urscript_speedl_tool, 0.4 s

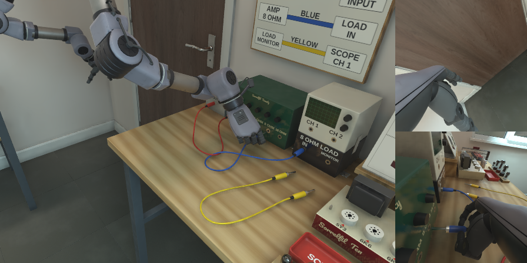R 204 515 763, 35 90 27, 34 14 -93, 2, tips 14 33 108, 22 56 109, 5 45 63, -12 43 55, -28 40 51. L -477 567 1356, -30 94 17, -68 -9 -73, 96, tips 15 12 123, 26 -105 124, 5 -106 125, -16 -106 122, -40 -102 103. Base. Camera 542, 2 54 84, 100 -3 0

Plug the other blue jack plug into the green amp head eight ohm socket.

speedl(in_tool([0.029, -0.011, 0.008, -0.01, 0.00, 0.02]), a=5) # right
rq_move(255) # right
set_thumb([0.000, 0.000, 0.000]) # right
set_index([0.000, 0.000, 0.000]) # right
set_middle([0.000, 0.000, 0.000]) # right
set_ring([0.000, 0.000, 0.000]) # right
set_little([0.000, 0.000, 0.000]) # right
speedl(in_tool([0.000, 0.000, 0.000, 0.00, 0.00, 0.00]), a=5) # left
rq_move(0) # left
set_thumb([0.000, 0.000, 0.000]) # left
set_index([0.000, 0.000, 0.000]) # left
set_middle([0.000, 0.000, 0.000]) # left
set_ring([0.000, 0.000, 0.000]) # left
set_little([0.000, 0.000, 0.000]) # left
set_base([0.000, 0.000, 0.000])
